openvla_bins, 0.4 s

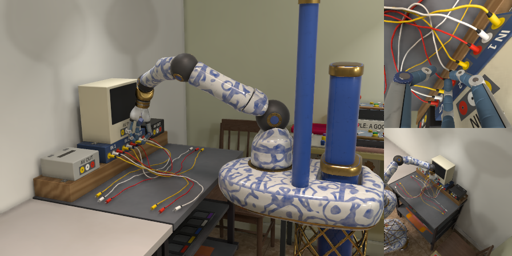R -239 46 1739, -21 92 34, -90 -31 31, 22, tips 0 -34 147, 10 6 146, -10 6 146. Base. Camera 608, -2 -97 -25

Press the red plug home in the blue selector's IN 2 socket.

132 126 140 127 128 127 40 128 128 128 128 128 128 128 128 128 128 128 128
